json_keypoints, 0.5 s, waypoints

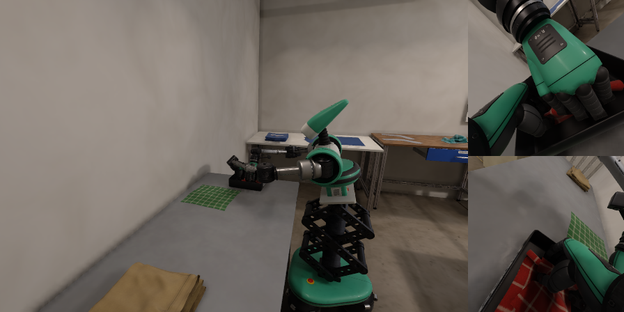R 520 4 37, 0 -10 -100, 0 100 -10, 24, tips 15 28 124, 21 66 125, 4 67 125, -12 66 122, -28 66 109. L 618 2 37, 1 -12 -99, -5 99 -12, 23, tips 15 -28 124, 21 -67 126, 4 -65 125, -13 -66 122, -28 -67 110. Base. Camera 42 1440 681, 38 -88 -29, -92 -40 -1
{"right": {"points": [520.1, 15.5, 156.5, 520.2, -17.9, 39.2, 520.0, 25.5, 34.9], "thumb": [15.0, 28.4, 124.0], "index": [20.7, 66.4, 125.1], "middle": [3.9, 67.5, 125.2], "ring": [-12.3, 65.8, 121.7], "little": [-28.3, 66.5, 109.4]}, "left": {"points": [617.8, 16.4, 156.3, 617.3, 23.5, 34.7, 619.5, -18.6, 39.6], "thumb": [15.1, -28.3, 124.3], "index": [21.1, -66.6, 125.5], "middle": [4.1, -65.0, 124.9], "ring": [-12.5, -66.2, 121.6], "little": [-28.2, -67.5, 109.7]}, "base": [0.0, 0.0, 0.000]}

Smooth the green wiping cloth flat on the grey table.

{"right": {"points": [521.3, 8.1, 155.8, 521.3, -27.8, 38.7, 521.2, 20.6, 34.0], "thumb": [14.7, 25.5, 124.4], "index": [20.7, 68.4, 125.1], "middle": [3.9, 68.6, 125.6], "ring": [-12.1, 68.7, 121.7], "little": [-27.7, 70.6, 109.0]}, "left": {"points": [617.5, 9.9, 156.4, 616.9, 20.4, 34.4, 619.4, -28.4, 40.1], "thumb": [15.2, -25.0, 124.2], "index": [21.1, -68.6, 125.5], "middle": [4.1, -69.0, 124.9], "ring": [-12.5, -69.3, 121.2], "little": [-27.7, -71.5, 108.7]}, "base": [0.1, 0.0, 0.000]}
